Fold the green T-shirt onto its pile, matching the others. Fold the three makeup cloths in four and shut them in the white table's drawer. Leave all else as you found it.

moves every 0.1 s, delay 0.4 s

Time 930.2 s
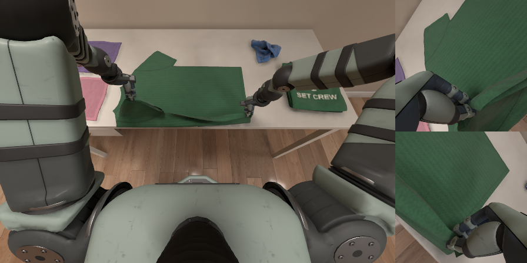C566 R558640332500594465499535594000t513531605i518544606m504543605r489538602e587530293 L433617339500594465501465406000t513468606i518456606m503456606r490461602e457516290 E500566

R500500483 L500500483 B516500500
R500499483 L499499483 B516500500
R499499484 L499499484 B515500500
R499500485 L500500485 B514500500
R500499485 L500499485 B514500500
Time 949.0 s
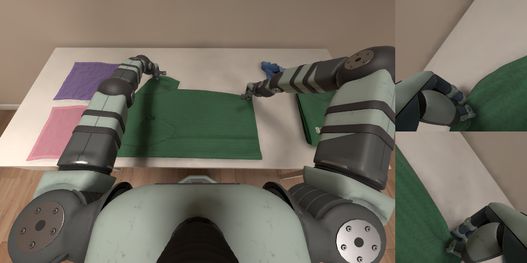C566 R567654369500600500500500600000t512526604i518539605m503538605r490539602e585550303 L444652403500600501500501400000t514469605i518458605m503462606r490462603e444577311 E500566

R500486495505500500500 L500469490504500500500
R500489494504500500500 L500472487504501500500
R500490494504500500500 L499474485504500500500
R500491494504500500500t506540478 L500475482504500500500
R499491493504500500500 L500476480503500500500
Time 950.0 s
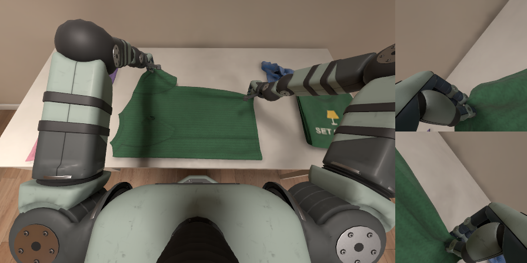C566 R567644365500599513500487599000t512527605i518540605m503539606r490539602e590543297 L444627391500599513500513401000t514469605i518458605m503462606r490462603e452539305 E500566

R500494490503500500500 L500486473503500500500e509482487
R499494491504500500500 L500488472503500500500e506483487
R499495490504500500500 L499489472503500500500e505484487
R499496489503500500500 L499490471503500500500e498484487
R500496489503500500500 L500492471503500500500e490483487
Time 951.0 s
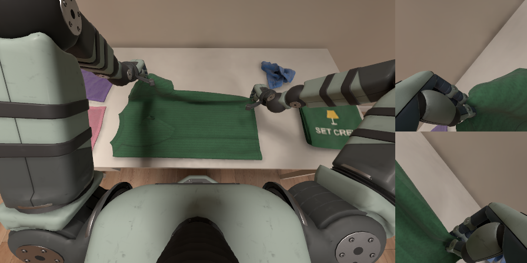C566 R567639355500597526500474597000t512527605i518540605m503539606r490539602e597540291 L444613361500596527500527404000t514469605i518458606m503462606r490462603e456516290 E500566

hold
hold
hold
hold
L500500498501500500500
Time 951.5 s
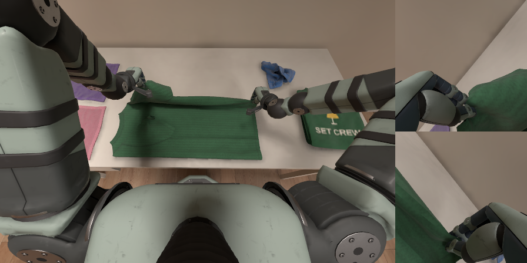C566 R567638353500596529500471596000t512527605i518540605m503539606r490539602e600541289 L444612354500596529500529404000t514469605i518458606m503462606r490462603e456513286 E500566

R499499499
hold
hold
hold
hold
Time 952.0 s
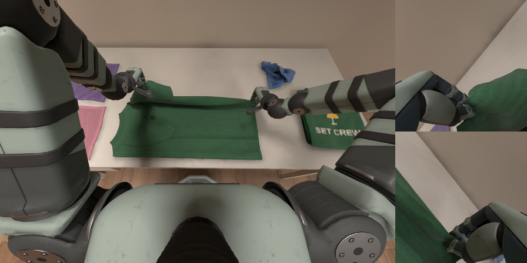C566 R567638353500596529500471596000t512527605i518540605m503539606r490539602e600541289 L444612354500596529500529404000t514469605i518458606m503462606r490462603e456513286 E500566

L499499499
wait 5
R500499500 L499500500 B499500500
R500499502 L499500502 B497500500
R499499504 L499499504 B495500500
R499499505 L499499505 B494500500
R499499507 L499499506 B492500500
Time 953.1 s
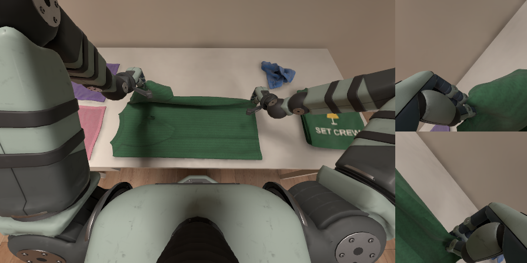C566 R567638353500596529500471596000t512527605i518540605m503539606r490539602e599541289 L444612354500596530500530404000t514469605i518457606m503462606r490462603e456513286 E500566

R499500509 L499499509 B490500500
R500499510 L499500510 B489500500
R500498511 L499500511 B488500500
R499499513 L499499512 B486500500
R499500514 L499499514 B485500500
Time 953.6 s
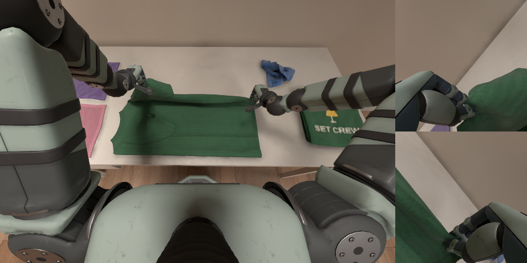C566 R567638357500596529500471596000t512527605i518540605m503539606r490539602e598541291 L444612358500596529500529404000t514469605i518457606m503462606r490462603e456514287 E500566

R499499513 L499499513 B485500499
R499498515 L499500515 B485500499
R499499516 L499500516 B484500500
R499499516 L499499515 B484500500
R499499514 L499499514 B484500500
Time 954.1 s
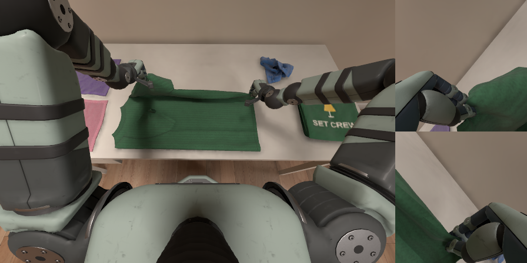C566 R567638365500596529500471596000t512527605i518540605m503539606r490539602e595542294 L444612366500596529500529404000t514468605i518457606m503462606r490462603e455517290 E500566

R500499514 L499499514 B485500500
R500499514 L499500513 B485500500
R499499514 L499499514 B486500500
R499499511 L499499512 B487500500
R499499510 L499499510 B489500500
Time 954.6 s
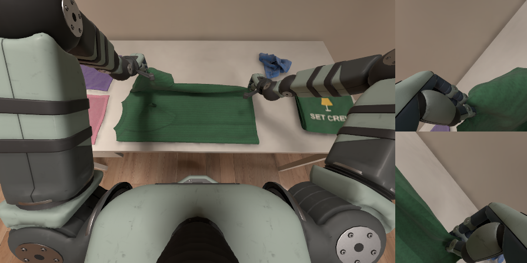C566 R567638374500596529500471596000t512527605i518540605m503539606r490539602e591544297 L444612374500596529500529404000t514468605i518457606m503462606r490462603e454520294 E500566

R500499509 L499500509 B490500499
R500499508 L500500508 B491500500
R500499506 L500499506 B493500500
R499499504 L499499503 B495500500
R499499502 L499499502 B497500500
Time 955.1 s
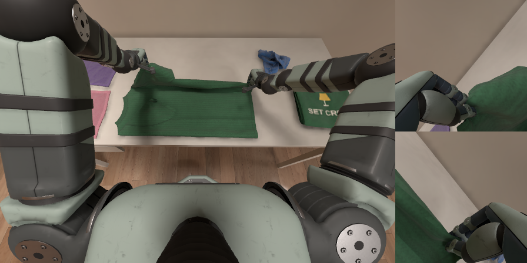C566 R567638380500596529500471596000t512527605i518540605m503539606r490539602e588546300 L443612381500596529500529404000t514468605i518457606m503462606r490462603e453523296 E500566

R499499501500499500500 L499500501500499500500
hold
hold
hold
hold
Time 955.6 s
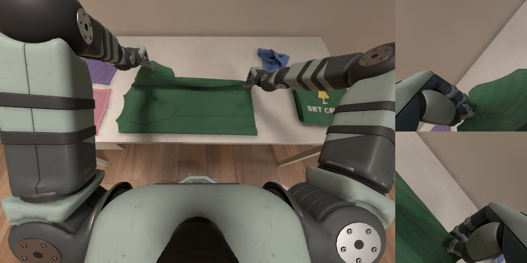C566 R566638383500596529500471596000t512527605i518540605m503539606r490539602e587547301 L443612384500596529500529404000t514468605i518457606m503462606r490462603e453525297 E500566

hold
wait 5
Le491501501
Le477499501
L499500499e468499500
Le466501500
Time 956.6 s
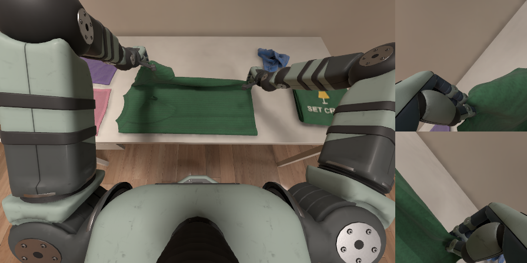C566 R566638383500596529499471596000t512527605i518540605m503539606r490539602e587547300 L443612384500596529501529404000t514468605i518457606m503462606r490462603e453525297 E500566

Le466504499
Le467507499
L501499498e468509499
Le468512500
Le470515500
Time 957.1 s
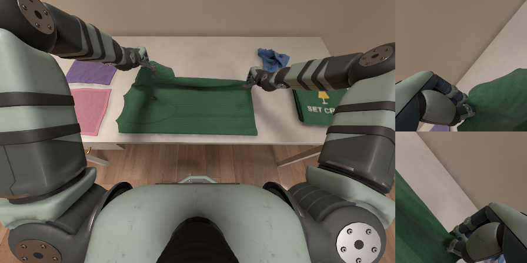C566 R566638383500596529499471596000t512527605i518540605m503539606r490539602e587547300 L443612384500596530501530404000t514468605i518457606m503462606r490462603e437524296 E500566

Le472517500
Le474518500
Le476520500
L500499499e478522500
Le480523500
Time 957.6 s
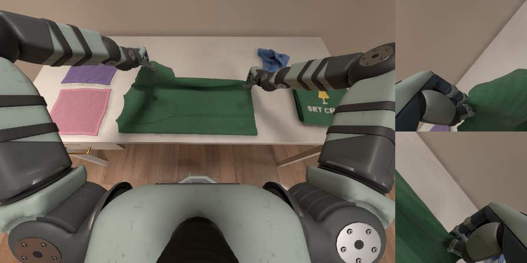C566 R567638383500596529499471596000t512527605i518540605m503539606r490539602e587547301 L444612384499596530501530404000t514468605i518457606m503462606r490462603e420530295 E500566

Le482523500
Le484524501
L500499499500501500500e486525501
Le488524500
Le490526501
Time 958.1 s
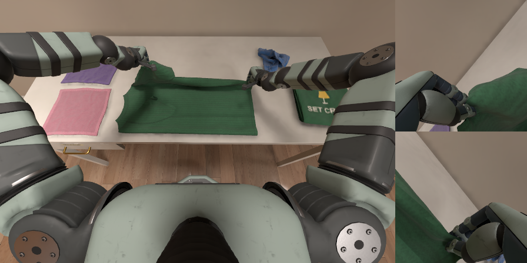C566 R567638383500596529499471596000t512527605i518540605m503539606r490539602e587547300 L443612384499596529501529404000t514468605i518457606m503462606r490462603e408541294 E500566

Le492525501
L500499499e494524501
Le496523502
Le497523502
L500498498e497522501
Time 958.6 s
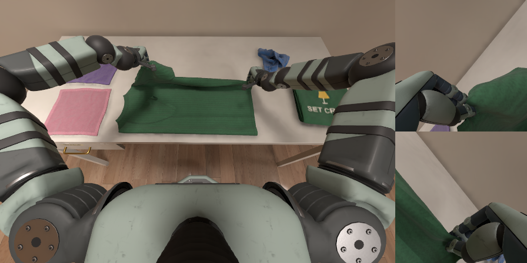C566 R567638383500596529499471596000t512527605i518540605m503539606r490539602e587547301 L443612384500596529501529404000t514468605i518457606m503462606r490462603e400554293 E500566

R500499496501500500500 L500499492501500500500e495515498
R500499493 L500499485502500500500e492506495
R501499489502500500500 L501499477503500500500e489504489
R501498488504501500500 L501499471503500500500
R501500487504501500500 L501501468503500500500
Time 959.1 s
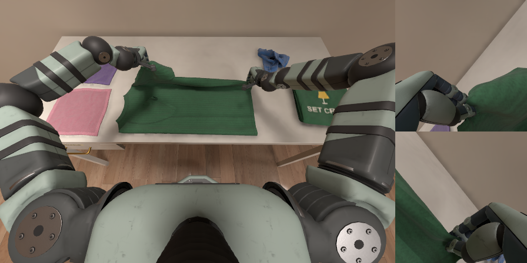C566 R566639382500595530499470595000t512528605i518540605m503539606r490539602e587547300 L443613382500596529501529404000t514468605i518457606m503462606r490462603e397565292 E500566

R500500487503500500500 L501503469503500500500
R500501488503500500500 L500505470503500500500
R501502489504500500500 L500508470504500500500
R501503490504500500500 L500510470504500500500
R500503490504500500500 L501511470503501500500
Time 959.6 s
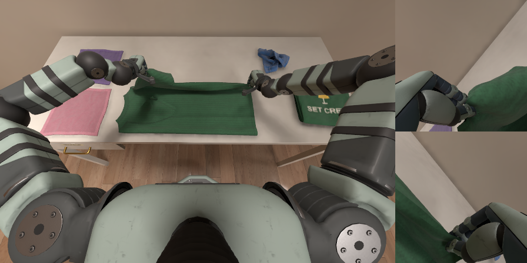C566 R567638377500594535500465594000t512528605i518540605m503539606r490539602e590546299 L444613368500594535501535406000t514468605i518457606m503462606r490462603e390566284 E500566

R500503490504500500500 L501512472503501500500
R500504490504500500500 L501515474504500500500
R500505491503500500500 L501516477504500500500
R500505492503500500500 L501516479503500500500
R500504493503500500500 L501515482503500499500
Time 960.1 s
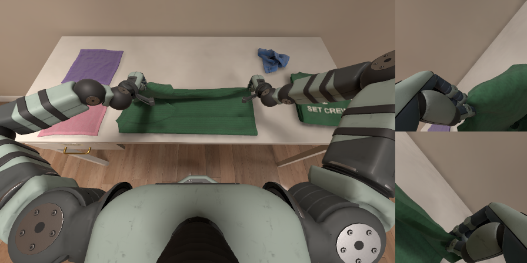C566 R567640372500591542500458591000t512528604i518540605m503539606r490539602e592548298 L444619353500591541500541409000t514468605i518457606m503462606r490462603e383570275 E500566

R500505493503500500500 L500515484504500499500e497523489
R500505494503500500500 L500514486504500500500e502527494
R500505495504500500500 L499517487504500500500e506531499
R501506495504500500500t506539478 L500521487505500500500e510534503
R501508495504499501500 L499525488505500500500e512532504
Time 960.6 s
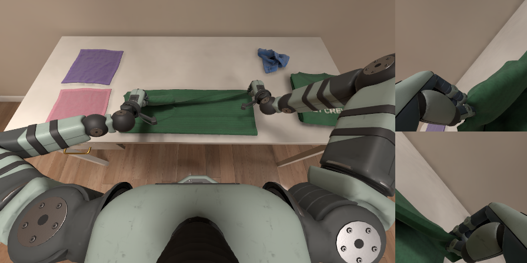C566 R567642368500588547500453588000t512528604i518541605m503539606r490539602e593551299 L444628342500589546500546411000t514468605i518457606m503462606r490462603e379578266 E500566

R501509496505500500500 L499526491506500501500e512528503
R500507496505500500500 L499524494505499501500
R500505497503500500500 L499519496504499500500
R500503498502500500500 L500511498
L501503499
